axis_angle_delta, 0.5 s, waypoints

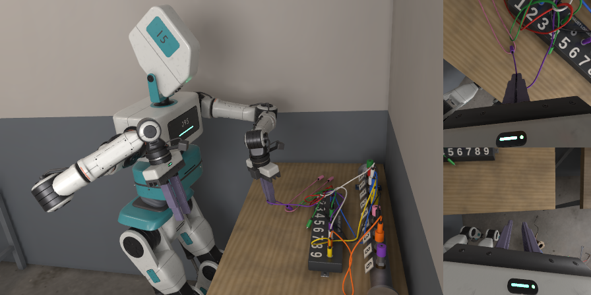R 335 -361 1049, 25 0 -97, 0 -100 0, 27. L 453 22 889, 9 15 -98, 86 -52 0, 3. Base. Camera 942 -1180 1659, -45 81 -39, 89 44 -11

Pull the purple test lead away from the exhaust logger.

right position: 0.0 0.0 -0.1; rotation: -0.35 -0.85 -0.38 0.6
left position: -3.8 0.9 2.0; rotation: -0.13 0.05 0.99 4.7; gripper: 0.0
base: 0.0 0.0 0.0
